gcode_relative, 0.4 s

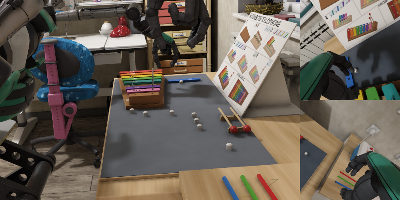R 505 -261 299, 0 0 -100, 100 0 0, 36, tips 15 21 124, 24 73 125, 6 72 125, -10 40 66, -21 39 60. L 540 500 98, 0 -2 -100, -99 -16 0, 35, tips 15 -22 124, 24 -72 125, 6 -72 125, -10 -40 66, -22 -39 60. Camera 434 -939 403, 3 96 -29, 100 -4 -5

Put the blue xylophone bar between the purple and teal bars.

T2 G91 G1 X25.6 Y18.6 Z0.0 A0.0 B0.2 C29.2 S35.0
